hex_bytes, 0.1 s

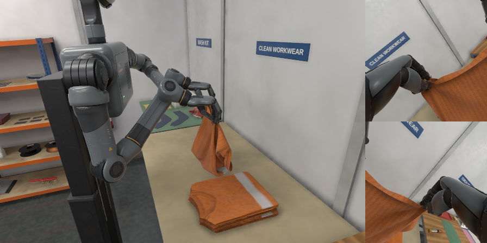R 109 340 837, 42 91 -2, 91 -42 -4, 0, tips 12 43 121, 23 44 123, 6 54 128, -13 48 121. L 113 340 1050, 41 91 -2, -91 42 3, 0, tips 16 -39 124, 24 -53 124, 6 -52 126, -13 -48 121. Base. Camera 791, -2 38 92, 100 6 0

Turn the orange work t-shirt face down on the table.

800800800800800800FFF800800800800800800800800800800800800800800800800800800FFF800800800800800800800800800800800800800800834
